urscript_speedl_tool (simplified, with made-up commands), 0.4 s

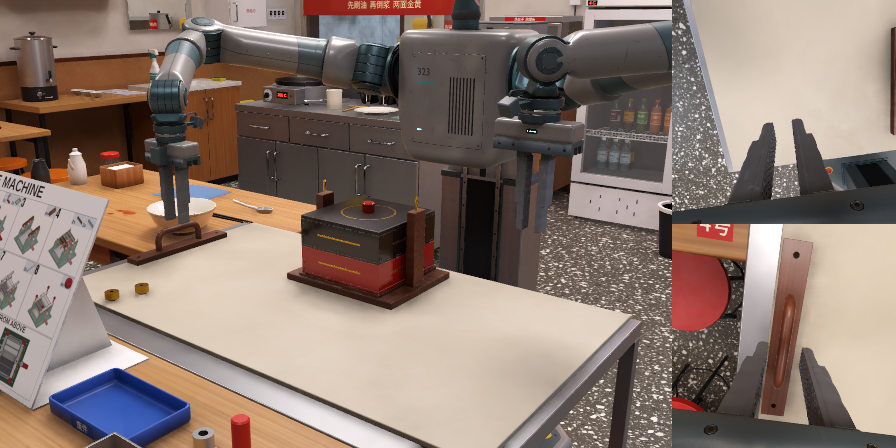R -352 430 1506, 0 100 0, 77 0 -63, 35. L 313 333 1109, 0 100 0, -77 0 63, 19. Base. Camera 517, 0 29 96, 100 1 0

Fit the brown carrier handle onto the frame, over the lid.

right: speedl(in_tool([0.003, -0.001, 0.047, 0.00, 0.00, 0.00]), a=5)
right: rq_move(170)
left: speedl(in_tool([0.000, 0.000, 0.000, 0.00, 0.00, 0.00]), a=5)
left: rq_move(217)
set_base([0.000, 0.000, 0.000])
